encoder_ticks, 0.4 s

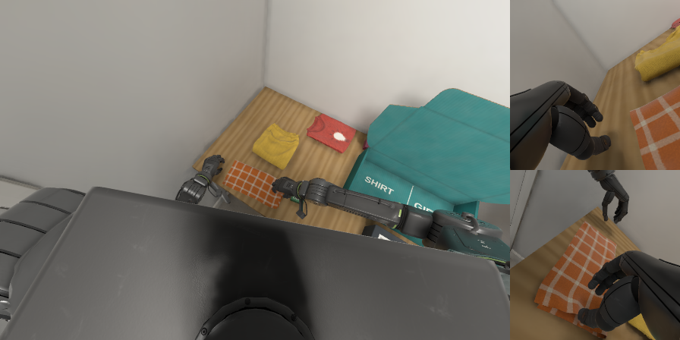R joints 34 45 -89 110 27 -32 14, 322 -56 860, 2 4 -100, 40 92 4, 27, tips 12 20 104, 17 59 105, 3 60 105, -11 60 102, -24 61 91. L joints -25 17 -7 100 -5 -8 25, 406 217 852, 47 -12 -88, -88 3 -47, 19, tips 13 -23 104, 17 -55 105, 4 -55 105, -10 -55 102, -23 -58 92. Torso joints 891. Base. Camera 110 11 1538, 40 7 -91, 18 -98 0
2430,2561,1041,3300,2360,1689,2211,27,12,20,104,17,59,105,3,60,105,-11,60,102,-24,61,91,1763,2241,1966,3189,1986,1957,2331,19,13,-23,104,17,-55,105,4,-55,105,-10,-55,102,-23,-58,92,891,0,0,2048

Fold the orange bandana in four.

2439,2526,1010,3239,2363,1709,2207,28,12,19,104,17,59,105,3,60,105,-11,59,102,-24,61,91,1763,2241,1966,3189,1986,1957,2331,20,13,-23,104,17,-54,105,3,-55,105,-10,-55,102,-23,-58,92,891,0,0,2048
